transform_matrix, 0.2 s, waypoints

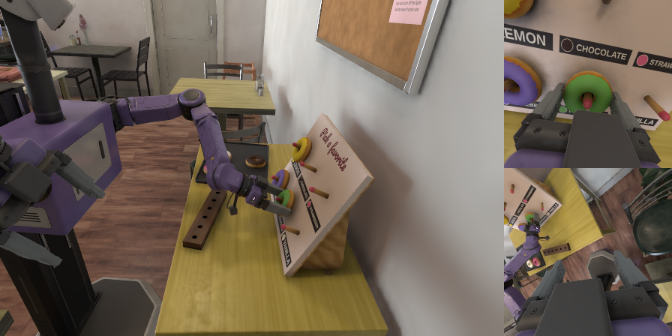R 340 -394 372, 36 31 -88, -20 -89 -40, 94. L 682 52 106, 90 9 -42, 10 -100 0, 86. Camera 594 -702 658, -2 87 -50, 100 5 5
right matrix: 0.910 -0.201 0.362 0.340 -0.322 -0.893 0.315 -0.394 0.260 -0.403 -0.877 0.372; gripper: 0.094
left matrix: 0.418 0.097 0.903 0.682 0.037 -0.995 0.090 0.052 0.908 -0.004 -0.420 0.106; gripper: 0.086

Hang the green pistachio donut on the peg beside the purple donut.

right matrix: 0.910 -0.202 0.362 0.339 -0.323 -0.893 0.315 -0.394 0.260 -0.403 -0.877 0.372
left matrix: 0.418 0.097 0.903 0.688 0.037 -0.995 0.090 0.053 0.908 -0.004 -0.419 0.101; gripper: 0.094
